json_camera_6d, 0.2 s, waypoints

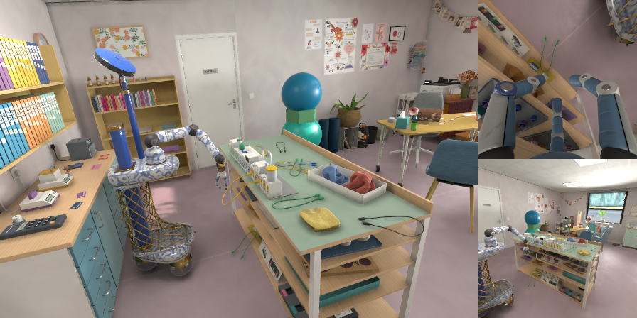R -124 229 2124, 11 92 38, -58 -25 77, 45, tips 0 -30 147, 26 15 146, -26 15 146. Base. Camera 1660, -8 -93 -36
{"arm": {"position": [-0.124, 0.229, 2.124], "rotation": [-0.805, 0.306, -0.507, -0.582, -0.247, 0.775], "gripper": 0.045, "thumb": [0.000, -0.030, 0.147], "index": [0.026, 0.015, 0.146], "middle": [-0.026, 0.015, 0.146]}, "base": [0.000, 0.000, 0.000]}

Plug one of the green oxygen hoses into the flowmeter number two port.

{"arm": {"position": [-0.115, 0.234, 2.127], "rotation": [-0.843, 0.256, -0.473, -0.531, -0.263, 0.805], "gripper": 0.045, "thumb": [0.000, -0.031, 0.147], "index": [0.026, 0.015, 0.146], "middle": [-0.026, 0.015, 0.146]}, "base": [0.000, 0.000, 0.000]}
